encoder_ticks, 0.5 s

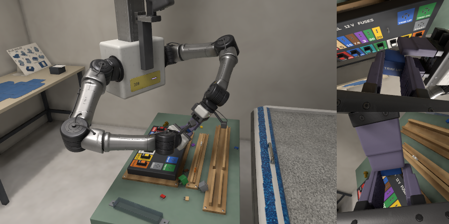R joints 60 49 -75 100 -34 55 -57, 469 -113 149, -23 94 -25, 87 9 -48, 30. L joints 105 8 -120 84 -30 55 59, 478 -82 171, -39 -44 -81, 28 -89 35, 27. Torso joints 359. Base. Camera 1082 -817 705, -64 63 -44, 71 70 -2
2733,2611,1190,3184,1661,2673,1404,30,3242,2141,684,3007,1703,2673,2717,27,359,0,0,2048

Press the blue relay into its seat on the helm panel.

2733,2620,1196,3180,1667,2687,1399,42,3247,2147,690,3003,1707,2684,2714,0,359,0,0,2048
